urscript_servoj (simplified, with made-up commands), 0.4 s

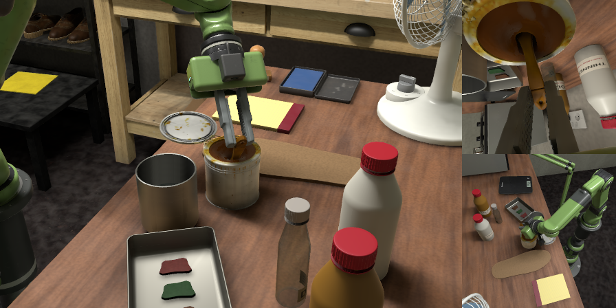R joints 21 26 89 -73 78 -101, 363 -319 118, -14 -71 -69, 98 -17 -3, 16. Camera 54 -913 533, 37 76 -54, 90 -44 0
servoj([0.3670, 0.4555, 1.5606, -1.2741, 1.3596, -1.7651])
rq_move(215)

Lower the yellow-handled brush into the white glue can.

servoj([0.3636, 0.4622, 1.5733, -1.2743, 1.3468, -1.7427])
rq_move(232)
